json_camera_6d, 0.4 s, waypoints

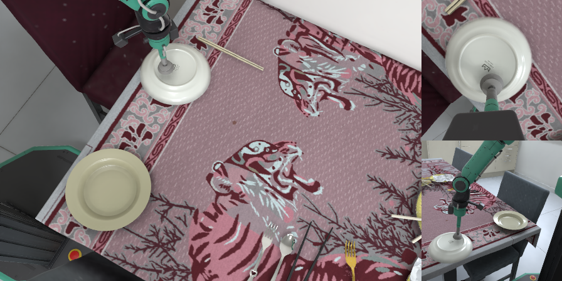R -125 -202 988, 0 32 95, 48 83 -28, 40. Camera 1665, 7 -36 -93
{"arm": {"position": [-0.125, -0.202, 0.988], "rotation": [0.876, -0.457, 0.154, 0.482, 0.829, -0.282], "gripper": 0.040}}

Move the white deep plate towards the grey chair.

{"arm": {"position": [-0.129, -0.197, 1.016], "rotation": [0.877, -0.455, 0.156, 0.481, 0.830, -0.282], "gripper": 0.040}}
